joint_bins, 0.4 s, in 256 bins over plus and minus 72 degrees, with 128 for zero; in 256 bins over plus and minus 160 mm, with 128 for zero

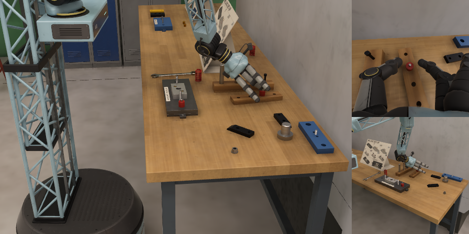R joints 32 66 34 115 13 -50 48, 824 -42 72, 80 -7 -60, -6 -100 3, 40, tips 0 -33 176, 30 124 157, 0 30 178, -30 122 159. Torso joints 678. Base. Camera 517 -1674 775, -2 88 -47, 100 2 -1

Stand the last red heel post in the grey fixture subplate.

128 133 127 126 124 127 129 26 128 136 126 128 126 129 128 116 126 128 127 129 128 128 128 128
